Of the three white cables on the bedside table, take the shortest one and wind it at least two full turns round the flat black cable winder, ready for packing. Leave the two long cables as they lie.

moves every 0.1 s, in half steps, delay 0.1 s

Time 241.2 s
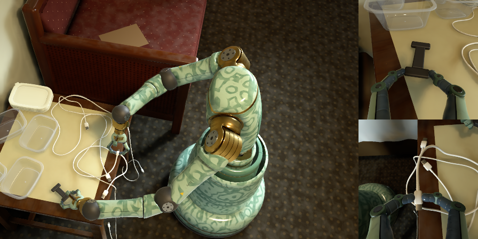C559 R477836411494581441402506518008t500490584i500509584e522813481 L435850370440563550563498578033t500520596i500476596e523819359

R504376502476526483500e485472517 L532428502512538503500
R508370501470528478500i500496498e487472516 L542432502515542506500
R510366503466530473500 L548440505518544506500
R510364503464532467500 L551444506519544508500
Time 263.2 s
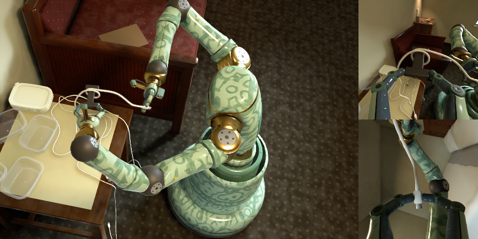C559 R500749404482482403470595488008t500490585i500509584e525747506 L462736396494536593600497508033t500519596i500476597e507768356

hold
hold
hold
hold
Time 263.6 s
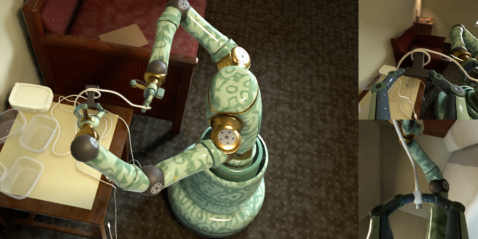C559 R500749404482482403470595488008t500490585i500509584e525747506 L462736396494536593600497508033t500519596i500476597e507768356

hold
hold
hold
hold
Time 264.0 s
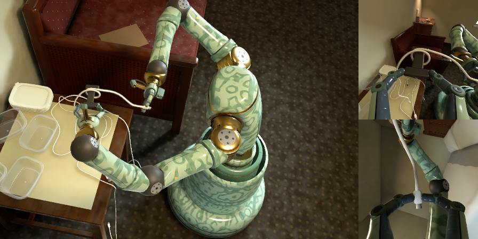C559 R500749404482482403470595488008t500490585i500509584e525747506 L462736396494536593600497508033t500519596i500476597e507768356

hold
hold
hold
hold
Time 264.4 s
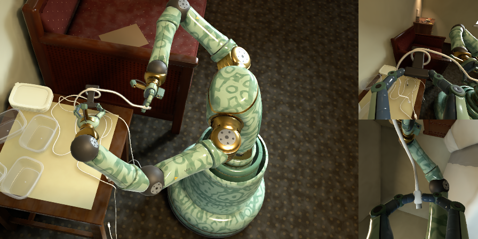C559 R500749404482482403470595488008t500490585i500509584e525747506 L462736396494536593600497508033t500519596i500476597e507768356

hold
L504500502506500501500
L504500502516500500500
L503500500526500500500
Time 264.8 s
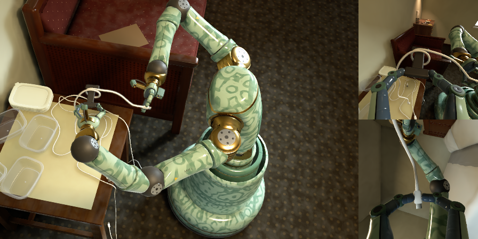C559 R500749404482482403470595488008t500490585i500509584e525747506 L463737396494529596600497507033t500519596i500476597e508770355

L503500500534500501500
L503502500537498501500
L504502502538500500500
L502502503538500500500
